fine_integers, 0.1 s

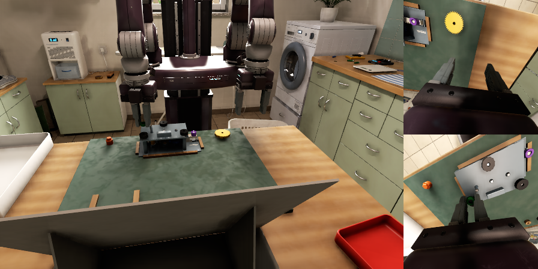R 351 -198 117, 0 1 -100, 22 98 1, 19. L 380 134 148, 0 -2 -100, 1 100 -2, 70. Base. Camera 1026 -135 444, -86 15 -49, 17 99 1
35136,-19784,11743,-3444,-31215,-140,1911,37967,13357,14761,-164,-31387,261,7009,0,0,0

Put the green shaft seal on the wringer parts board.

37704,-23855,10054,-9842,-29765,-41,1515,38080,13292,14724,-161,-31378,239,7009,10,-2,-1
